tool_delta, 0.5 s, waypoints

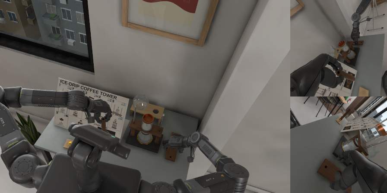R 268 1243 666, 5 99 16, -95 0 30, 72, tips 15 3 125, 24 90 125, 6 90 125, -10 40 66, -21 39 60. L -114 991 672, 1 100 0, -84 0 -54, 13, tips 15 -32 124, 24 -61 125, 6 -60 125, -9 -41 58, -21 -40 53. Base. Camera 2037, 7 76 64, 100 -9 0

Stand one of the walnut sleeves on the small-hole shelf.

R501499505500499499501t500499500i500500500m500500500r500500500l500500500 L540403414500500499487t502486495i498507498m501508496r499497497l500498498 B499499500
